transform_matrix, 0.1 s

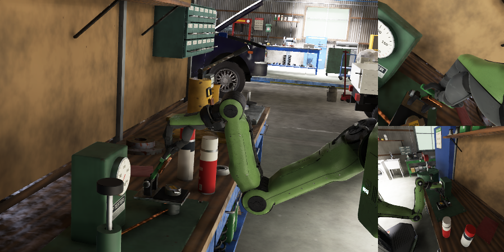R 584 -301 195, 31 -20 -93, 89 -28 36, 0, tips 15 41 124, 19 50 125, 4 46 124, -12 52 121. Camera 600 992 552, -5 -98 -22, -100 4 6
matrix: 0.336 0.889 0.312 0.584 0.937 -0.282 -0.204 -0.301 -0.093 0.361 -0.928 0.195; gripper: 0.000; thumb: 0.015 0.041 0.124; index: 0.019 0.050 0.125; middle: 0.004 0.046 0.124; ring: -0.012 0.052 0.121

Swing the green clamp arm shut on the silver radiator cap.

matrix: 0.338 0.877 0.340 0.558 0.937 -0.280 -0.210 -0.293 -0.089 0.390 -0.917 0.178; thumb: 0.018 0.061 0.115; index: 0.019 0.036 0.119; middle: 0.005 0.044 0.122; ring: -0.012 0.052 0.120
